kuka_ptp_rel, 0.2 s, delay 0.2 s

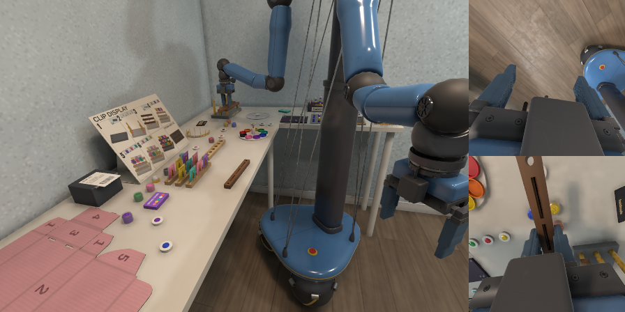R joints 53 -2 114 0 -112 -101, 282 -478 134, 0 1 -100, 75 -67 0, 23. L joints 64 27 77 0 -104 -64, 307 677 146, 0 0 -100, 0 -100 0, 94. Torso joints 773. Base. Camera 704 894 473, -28 -86 -43, -94 34 -7

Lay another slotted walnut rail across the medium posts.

R: PTP_REL {A1 4.87, A2 5.04, A3 -6.30, A4 0.03, A5 1.07, A6 -4.48}
R: GRIP(12.3)
